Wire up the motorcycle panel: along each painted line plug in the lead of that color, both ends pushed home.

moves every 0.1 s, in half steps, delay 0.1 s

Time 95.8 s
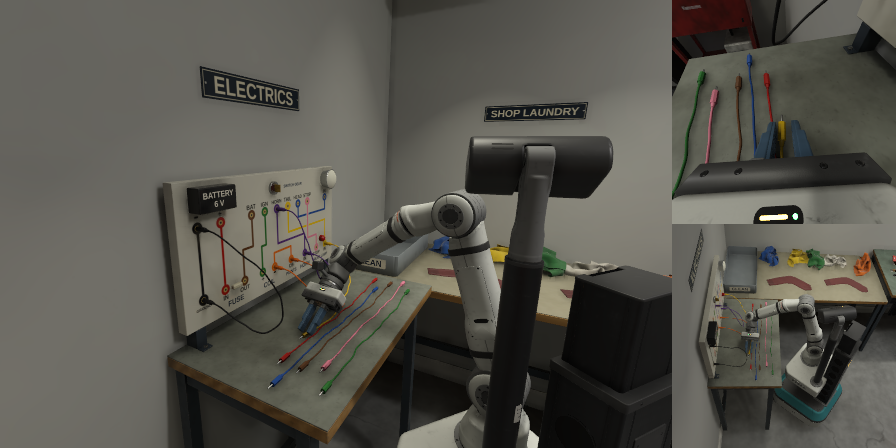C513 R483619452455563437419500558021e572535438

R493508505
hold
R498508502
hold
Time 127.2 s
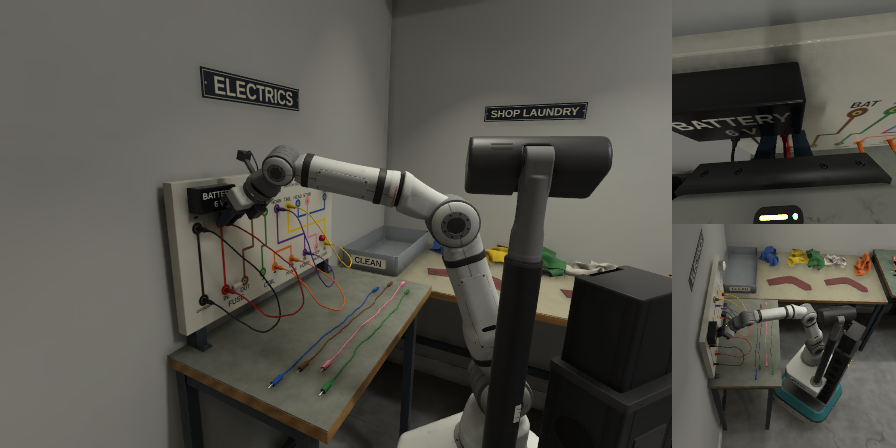C513 R435546457432562538549500587020e564536422

R537480479500496500500
R566476464500490500500
R589480452500482500500
R600492446500476500500
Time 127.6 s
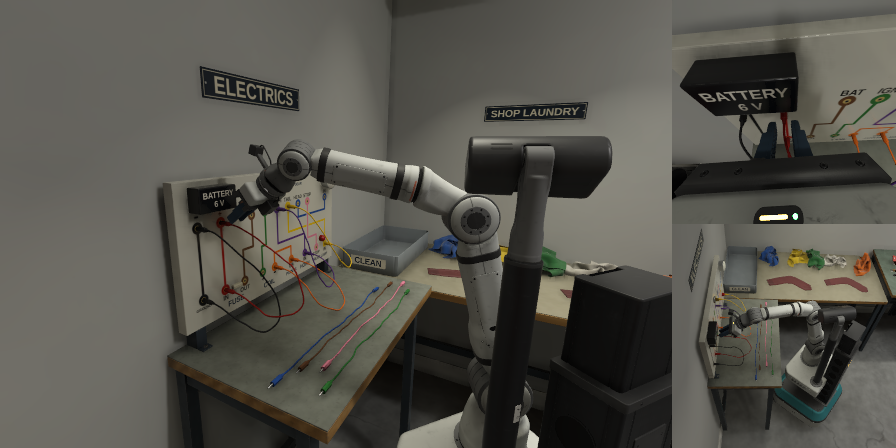C513 R448542449429562534543500590020e578532420

R600504446500470498500
R597512443500466498500
R591520442498464498500
R577530442498462498500
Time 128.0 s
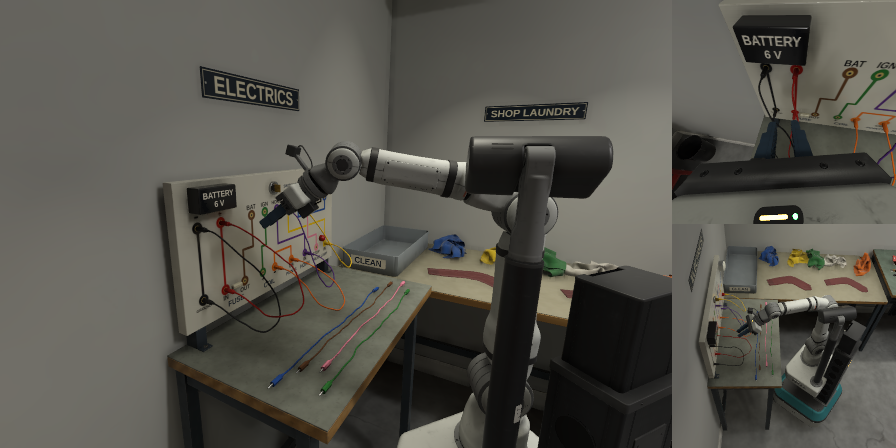C513 R468544437424562516521500598020e603530417

R559540440500460498500
R543550437500460498500
R533558435500460500500
R525564434500460500500
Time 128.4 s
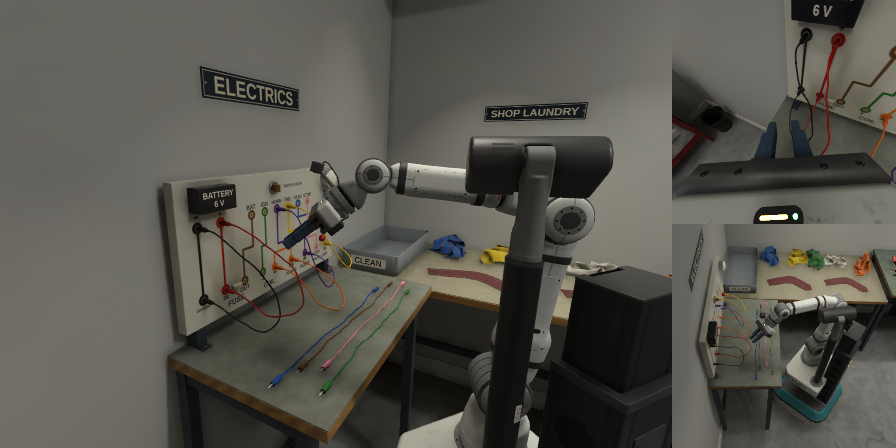C513 R478555424422563494492500600020e615532415

R519570434500460498500
R510576437500460498500
R505578442500460500500
R503580452500460500500
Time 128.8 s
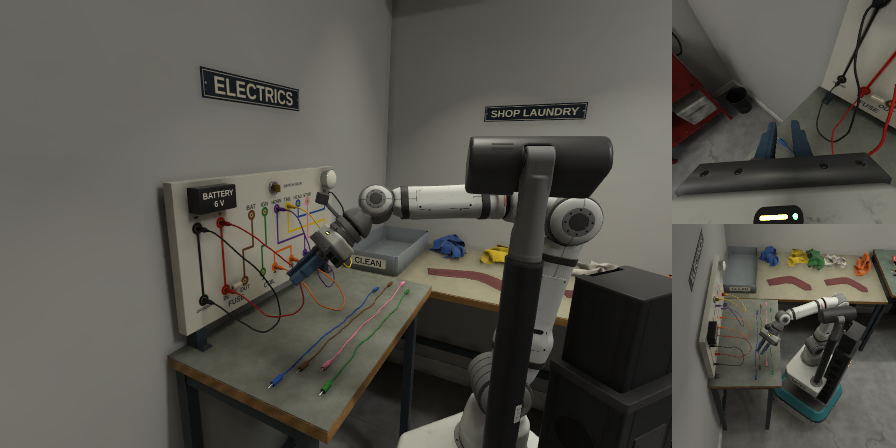C513 R481570411427563472464500593020e616532415

R499582461500458498500
R495584475500458500500
R492584488500460500500
R487582502500460500500
